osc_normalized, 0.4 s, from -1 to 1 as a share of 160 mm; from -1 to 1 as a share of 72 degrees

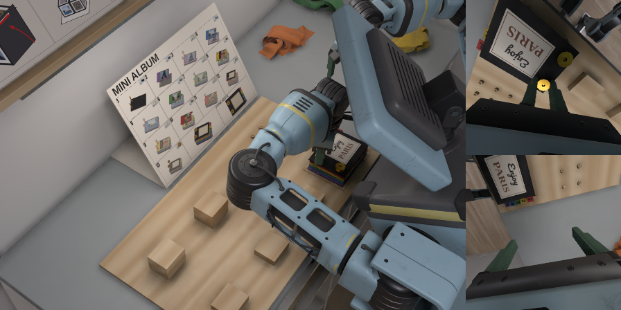R 431 -280 155, 0 -1 -100, 100 0 0, 110. L 401 -84 64, 2 1 -100, -39 92 0, 23. Base. Camera 15 846 1224, 37 -53 -76, -82 -58 0

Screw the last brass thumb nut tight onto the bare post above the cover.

[0.000, 0.000, 0.000, 0.000, 0.000, 0.000, -1.00, -0.002, 0.000, -0.002, 0.016, 0.010, -0.712, 0.74, 0.000, 0.000, 0.000]
